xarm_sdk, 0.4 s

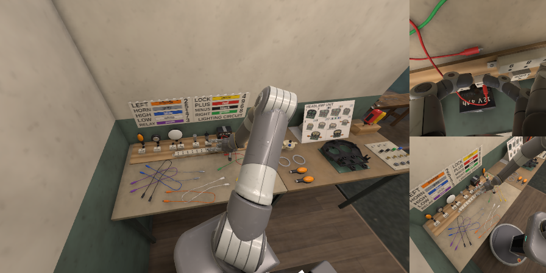R 605 -310 49, 53 -12 -84, 45 87 17, 16, tips 0 -21 158, 30 119 162, 0 19 160, -30 125 157. Base. Camera 14 123 891, 64 -29 -71, -41 -91 0
arm.set_servo_cartesian([605.4, -310.3, 49.2, 168.8, 31.0, 146.7])
arm.set_gripper_position(91)
arm.move_thumb(0.0, -20.6, 158.0)
arm.move_index(30.3, 118.7, 162.2)
arm.move_middle(0.0, 19.0, 160.1)
arm.move_ring(-30.3, 124.8, 156.6)
base.move(0.0, 0.0, 0.0)

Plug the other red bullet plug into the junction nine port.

arm.set_servo_cartesian([605.2, -309.5, 44.6, 168.6, 31.2, 146.4])
arm.set_gripper_position(92)
arm.move_thumb(0.0, -20.5, 158.1)
arm.move_index(30.3, 124.3, 156.6)
arm.move_middle(0.0, 18.9, 160.2)
arm.move_ring(-30.3, 124.9, 156.6)
